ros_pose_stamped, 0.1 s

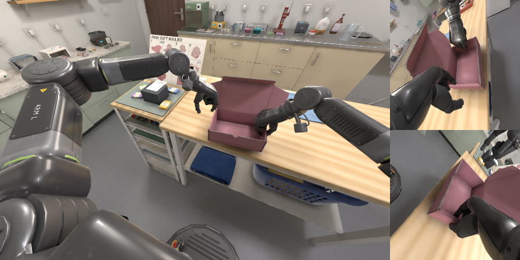R 564 -66 903, 13 -16 -98, 3 99 -16, 0, tips 14 35 124, 17 53 123, 6 46 63, -10 43 56, -22 42 51. L 525 184 989, -1 3 -100, -57 82 3, 26, tips 15 -18 124, 15 -75 126, 6 -44 74, -10 -40 66, -21 -39 60. Base. Head 24 44. Camera 100 34 1354, 61 29 -74, 41 -91 -3
right_pose: {position: {x: 0.5642, y: -0.0655, z: 0.9034}, orientation: {x: 0.009, y: 0.995, z: -0.079, w: 0.066}}
right_gripper: {position: 0.0000}
right_thumb: {thumb_x: 0.0144, thumb_y: 0.0350, thumb_z: 0.1239}
right_index: {index_x: 0.0167, index_y: 0.0528, index_z: 0.1233}
right_middle: {middle_x: 0.0063, middle_y: 0.0457, middle_z: 0.0631}
right_ring: {ring_x: -0.0098, ring_y: 0.0430, ring_z: 0.0562}
right_little: {little_x: -0.0219, little_y: 0.0422, little_z: 0.0512}
left_pose: {position: {x: 0.5250, y: 0.1841, z: 0.9887}, orientation: {x: 0.299, y: -0.954, z: -0.016, w: 0.001}}
left_gripper: {position: 0.0261}
left_thumb: {thumb_x: 0.0147, thumb_y: -0.0183, thumb_z: 0.1243}
left_index: {index_x: 0.0151, index_y: -0.0752, index_z: 0.1255}
left_middle: {middle_x: 0.0060, middle_y: -0.0437, middle_z: 0.0743}
left_ring: {ring_x: -0.0099, ring_y: -0.0402, ring_z: 0.0661}
left_little: {little_x: -0.0213, little_y: -0.0392, little_z: 0.0598}
base: {forward: 0.0000, left: 0.0000, turn_left: 0.000}
head: {pan: 0.420, tilt: 0.769}

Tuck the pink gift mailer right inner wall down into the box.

right_pose: {position: {x: 0.5819, y: -0.0548, z: 0.8992}, orientation: {x: -0.002, y: 0.995, z: -0.078, w: 0.066}}
right_thumb: {thumb_x: 0.0192, thumb_y: 0.0659, thumb_z: 0.1090}
right_index: {index_x: 0.0219, index_y: 0.0301, index_z: 0.1114}
right_middle: {middle_x: 0.0061, middle_y: 0.0462, middle_z: 0.0639}
right_ring: {ring_x: -0.0098, ring_y: 0.0430, ring_z: 0.0559}
right_little: {little_x: -0.0215, little_y: 0.0422, little_z: 0.0513}
left_pose: {position: {x: 0.5252, y: 0.2006, z: 0.9923}, orientation: {x: 0.385, y: -0.923, z: 0.003, w: 0.018}}
left_gripper: {position: 0.0257}
left_thumb: {thumb_x: 0.0154, thumb_y: -0.0178, thumb_z: 0.1241}
left_index: {index_x: 0.0149, index_y: -0.0753, index_z: 0.1256}
left_middle: {middle_x: 0.0059, middle_y: -0.0437, middle_z: 0.0744}
left_ring: {ring_x: -0.0100, ring_y: -0.0395, ring_z: 0.0659}
left_little: {little_x: -0.0212, little_y: -0.0393, little_z: 0.0601}
